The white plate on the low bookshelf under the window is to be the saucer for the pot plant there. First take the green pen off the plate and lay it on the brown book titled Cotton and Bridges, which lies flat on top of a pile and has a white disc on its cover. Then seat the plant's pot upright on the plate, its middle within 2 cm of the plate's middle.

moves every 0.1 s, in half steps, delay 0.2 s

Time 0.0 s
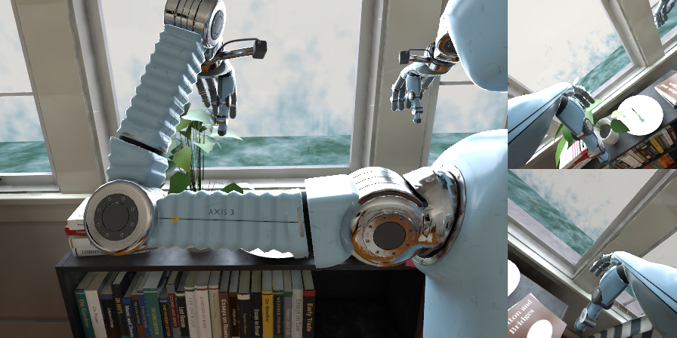C520 R591547474500600500503500600108t516523626i525655627m507655627r489656622l472656603e661524419 L484538430500600500497500400108t516477626i525345627m506345627r489344622l472344603e457554358

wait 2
Rr500488503l500497502
Rr499453501l502470515
Ri501500500r500421477l507429508
Rr501426450l509413472
Rr501458453l504441448
Rr501488477l502478458
Rr501499496l501497482
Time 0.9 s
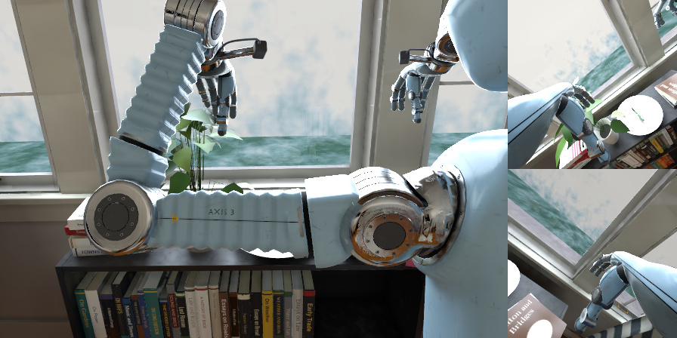C520 R591547474500600500503500600108t516523626i526655627m507655627r489569588l479569597e661524419 L484538430500600500497500400108t516477626i525345627m506345627r489344622l472344603e457554358

Rr501499497l502500497
Rr501499497l502500497
R498500499t500507500i500492500m500492500r500499496l501500495 L500494500503500499500
R489504500500496500500t500509502i500488500m500488500 L496482499507498498500e499494491
R478510501500490500500t500511500i500488500m500488500 L489468494514496496500e498496482
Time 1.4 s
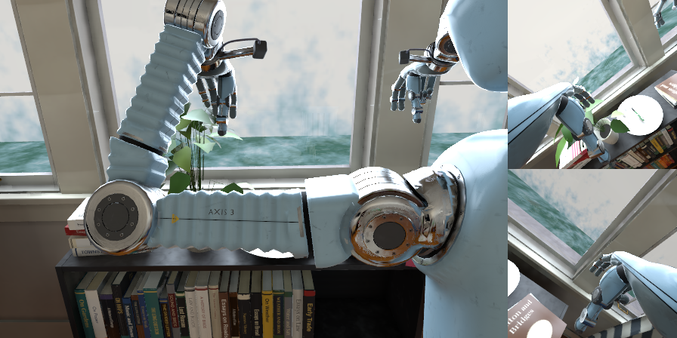C520 R591547474500600500503500600108t516524627i526653627m507653627r491563573l480560565e661524419 L484538430500600501497501400108t516477626i525345627m506345627r489344622l472344603e457554358

R466514501500484500500t500511500i500488500m500488500 L482456491524494493500e500512489
R455518501500480500500t500511500i500488500m500488500 L472456488527492488500e501530496
R446524504500476500500i500488500m500488500 L466468482529490485500
R441526505500474500500t500505499i500488500m500488500 L462482476527486482500
R439526504500474500500t500505498i500488500m500488500 L457498472524484479500
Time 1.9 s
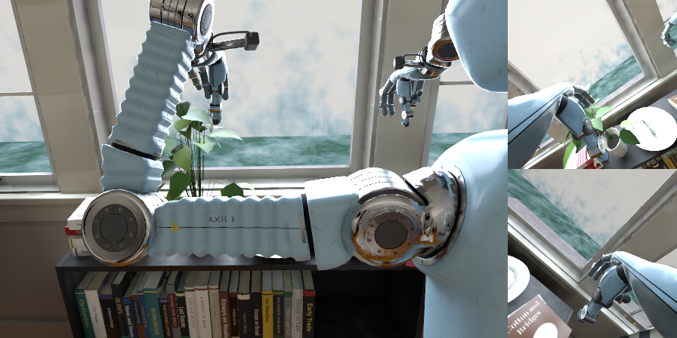C520 R582550475501600500490500599079t516538630i526634627m506634627r490563572l479560563e657528421 L479529429507598519503519402108t516477626i525345627m506345627r489344622l472344603e457559356

R437526503500472500500t500506500i500488500m500488500 L453512471521484476500
R437526503500472500500t500511500i500488500m500488500 L450524468521484476500
R439526504500472500500t500512500i500495500m500495500 L448534467521484476500
R439526504500472500500t500512499i500495500m500495500 L451540470521484476500
R437526505499474502500t500512499e467516510 L456544474519484477500
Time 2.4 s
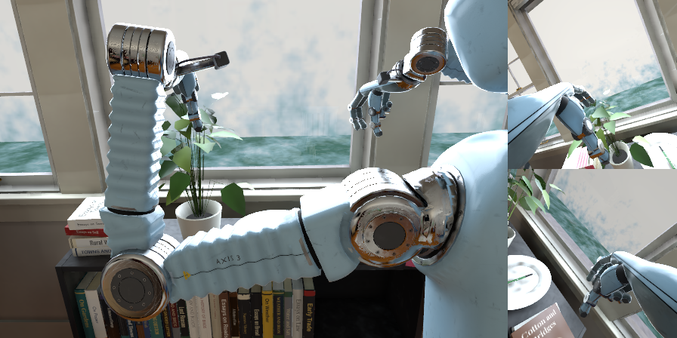C520 R565558476502600499464502593049t516550628i526615627m506615627r490563572l479560563e649533425 L467530422522587544524539411108t516477626i525345627m506345627r489344622l472344603e463581353

R437528505499474502500t500504500i500499500m500499500e468514508 L460546480517482476500
R437526503500472500500t500505500i499495499m500495499r500500498l501500498 L464552487515480476500
R439528504500472500500t500505499i500499500m500499500r500500499l501500500 L468558495511478474500
R439528504499472502500t500507499i500496499m500496499r500500498l501500499 L470562500509478474500
R439526504499472502500t500500499i500502501m500502501r500501500 L477566505507476473500
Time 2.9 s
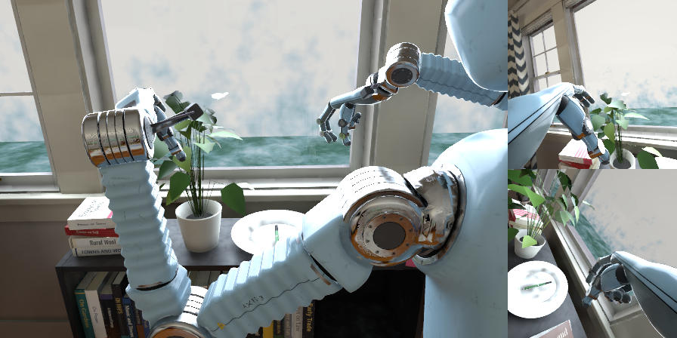C520 R548565477503600498441503581032t516562627i525610627m506611627r490563571l479560562e639538428 L455543417532571563549545425108t516477626i525345627m506345627r489344622l472344603e477602352

R437524503500474500500t500501500r500500501l501500501 L481568510507476473500e568558518
R437526503502474501500 L483568513509476475500e574554526
R437526505501472503500i500501500 L484570516507476475500e576548525
R439526504499472502500 L491568520507476473500
R444528504500474500500 L494564523509478474500
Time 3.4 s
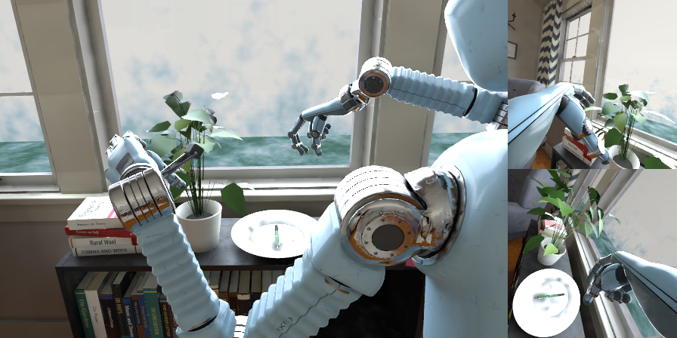C520 R530573479504600498422504562029t516567627i525612628m506612628r491563572l479560563e625543428 L449561420532557576575534443108t516477626i525345627m506345627r489344622l472344603e496618357

R448536503500474500500 L497562527511480474500
R456544504500472500500 L501560528515480476500
R465550503502472501500 L506556530519482477500
R474556501502474501500 L510554533523484476500e603506545
R481556500500476500500 L511552536523484476500e597502532
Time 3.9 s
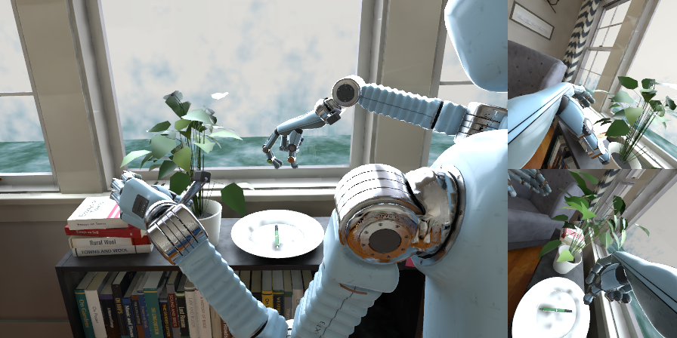C520 R516583480505600498408505539029t516567627i525612628m506612628r491563572l479560563e608548426 L447578428527539588591518463108t516477626i525345627m506345627r489344622l472344603e521625366

R485554501500480500500 L515550537522484478500e584500508
R490546499500486500500 L515546535522486478500e571498497
R494538498500492500500 L516538533519488481500e558496499
R498528499 L512526525514492486500e540496499
R500520500 L509516516509494493500e523498500
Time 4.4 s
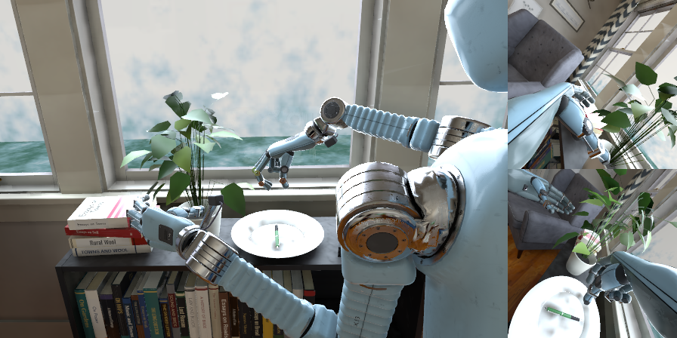C520 R512598480505600499402506521029t516567627i525612628m506612628r491563572l479560563e595552421 L450591438520513597598504479108t516477626i525345627m506345627r489344622l472344603e543625370

Le511500500
R500502500 L502502501501500498500
hold
R500498500
hold
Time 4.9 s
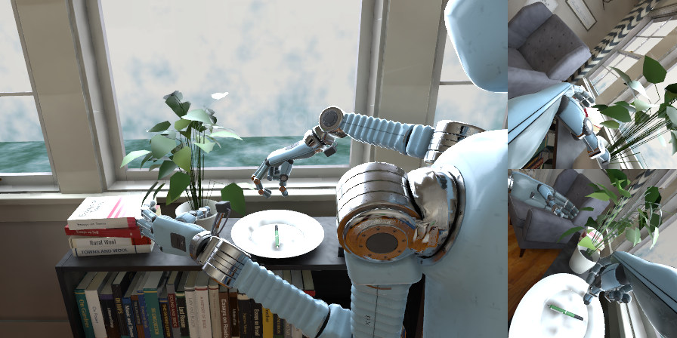C520 R511601480505600499402505520029t516567627i525612628m506612628r491563572l479560563e595554420 L452594441517507598599500483108t516477626i525345627m506345627r489344622l472344603e546624370

hold
hold
hold
R500506500 L500504500e497508490
R500520500e507526509 L500518500e492524480
R500536500e516554516 L500534500e489542477
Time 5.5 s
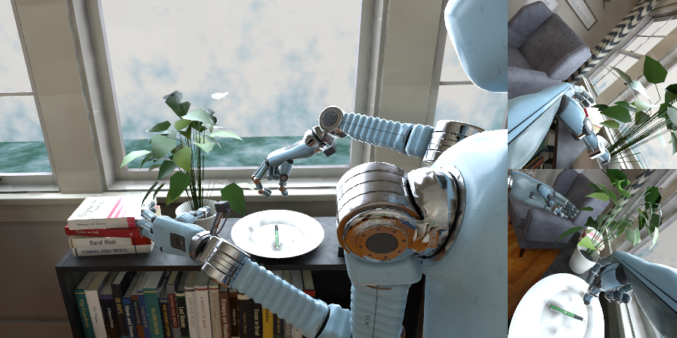C520 R511602480505600499402505520029t516567627i525612628m506612628r491563572l479560563e595554420 L452594441517507598599500483108t516477626i525345627m506345627r489344622l472344603e546625369

R501548503e517572519 L502546501e488550475
R502556501497500501500e514576515 L500554500497500501500e491552471
R502546501e514570515 L500546500e490548480
R502542501500500500500e514566515 L500542500500500500500e491546484
R500540500e512564515 L501538498e492544487
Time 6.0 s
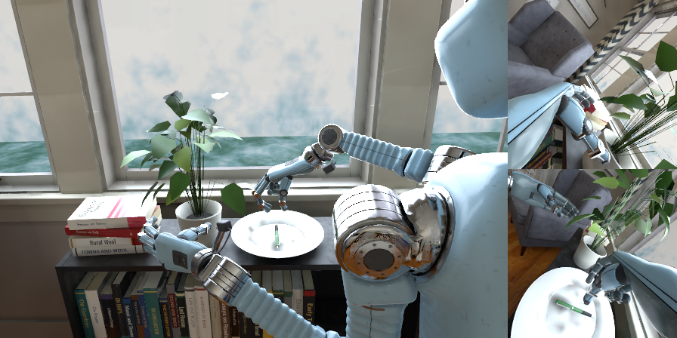C520 R511615480505600498402505520029t516567627i525612628m506612628r491563572l479560563e599572424 L452607442517509598599500483108t516477626i525345627m506345627r489344622l472344603e543638362

R501538498e510562514 L501538498e491544488
R501534498e510560514 L500536500e491544490
R500534500e507560515 L500534500e491544488
R500538500e506562513 L501538498e492544487
R501536498e506562513 L501538498e491544484
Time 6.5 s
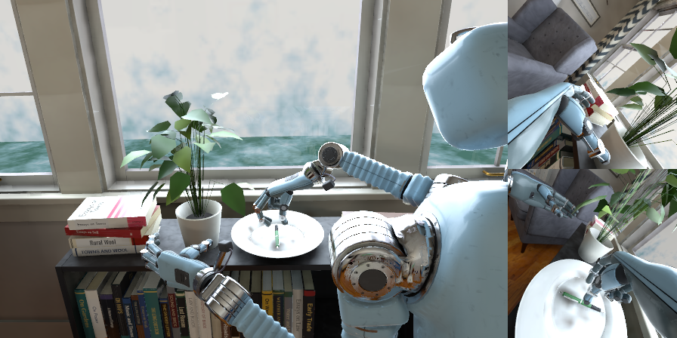C520 R511626480505600498402505520029t516567627i525612628m506612628r491563572l479560563e602590429 L452618442517508598599500483108t516477626i525345627m506345627r489344622l472344603e541650359

R501528498e505560515 L501528498502500501500e488542487
R501512498502500501500e502544511 L501512498e486534491
R501498498e499518504 L501500498503500499500e490514492
Le498500495
hold
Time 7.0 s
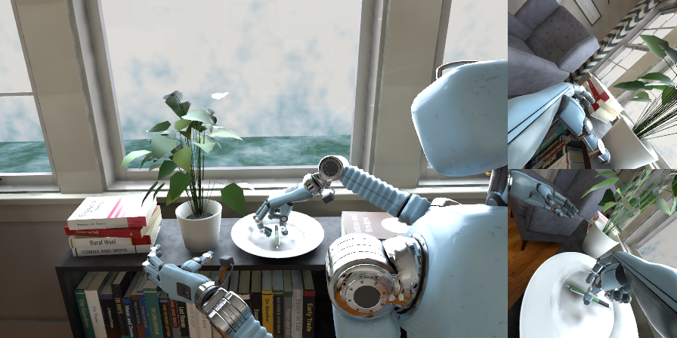C520 R511631480505600499402505521029t516567627i525612628m506612628r491563572l479560563e603603432 L452623441517507598599500483108t516477626i525345627m506345627r489344622l472344603e538659356

hold
hold
Li500499500
Lt500503499i500496498m500498499r500499500
Lt500508497i500491494m500493496r500495497l500498498
Lt500511495i500488492m500488493r500490494l500494494
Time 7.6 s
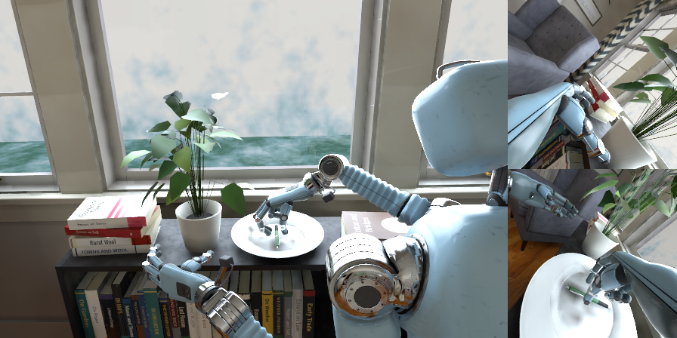C520 R511631480505600499402505521029t516567627i525612628m506612628r491563572l479560563e603602431 L452623441517507598599500483108t516477626i525343627m506344627r489344622l472344603e538659356

Lt500511494i500489493m500488492r500488493l500491490
Lt500507495m500492494r500490493l500493492
Lm500496497l500495494
Ll499495495
hold
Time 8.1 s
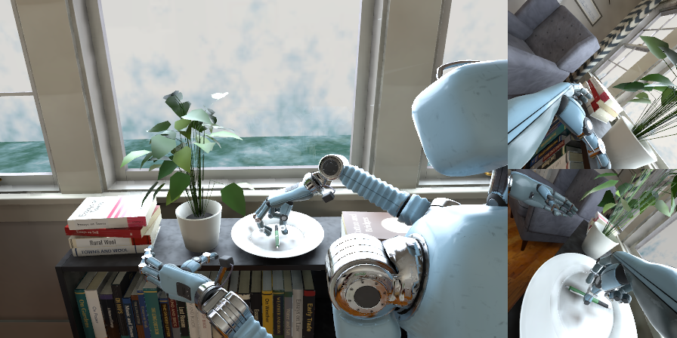C520 R511631480505600499402505521029t516567627i525612628m506612628r491563572l479560563e603602431 L452623441517507598599500483108t516491619i525330618m507330618r488330613l473339598e538659356

R499502502 Ll499495495
R501504504501498498500
R502504507
R501504509500498500500 Ll500499499
R499504510502496501500
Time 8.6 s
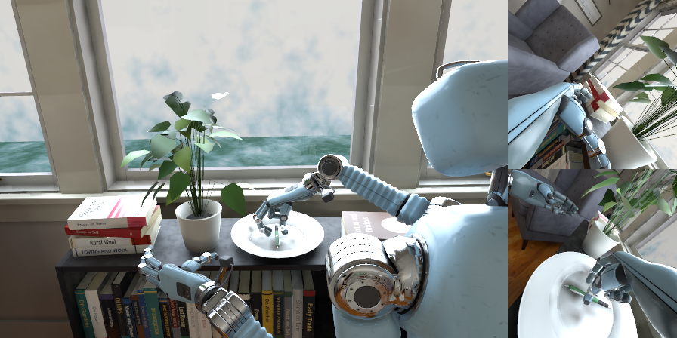C520 R511632481506600499402506520029t516567627i525612628m506612628r491563572l479560563e602601431 L452623441517507598599500483108t516491619i525330618m507330618r488329613l472334591e538659356

R499504510500496500500
R501504509500498500500
R501504509500498500500
R499504508
R498506506502498501500e499488504
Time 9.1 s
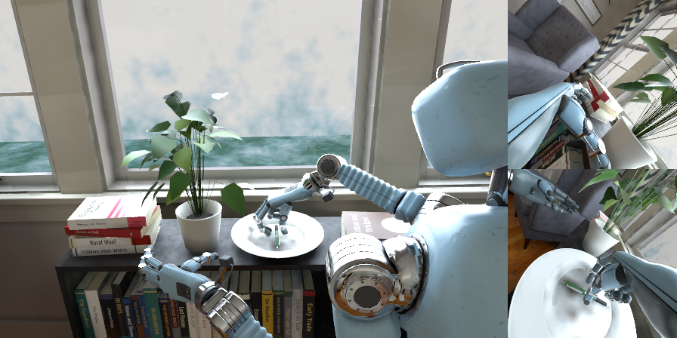C520 R511634484506600499402506517029t516567627i525612628m506612628r491563572l479560563e599598431 L452623441517507598599500483108t516491619i525330618m507330618r488329613l472333591e538659356

R501510504e501494504
R502510505500498500500e499496502
R499510502e500496500
R502508501
R503508499
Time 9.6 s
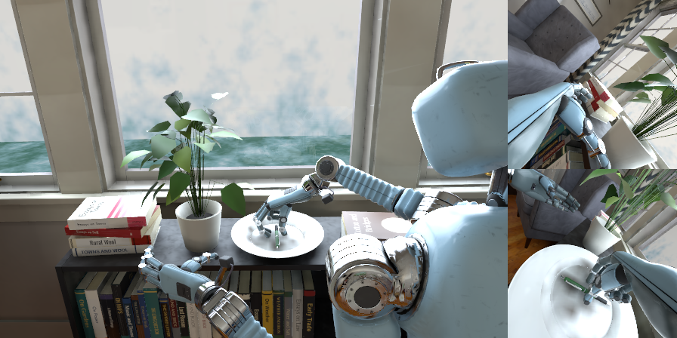C520 R511636485506600499401506515029t516567627i525612628m506612628r491563572l479560563e599596432 L452624441517507598599500483108t516491619i525330618m507330618r488329613l472333591e538659356

R500514500
R500518500
R502498501
Ri501501501m501501500
hold
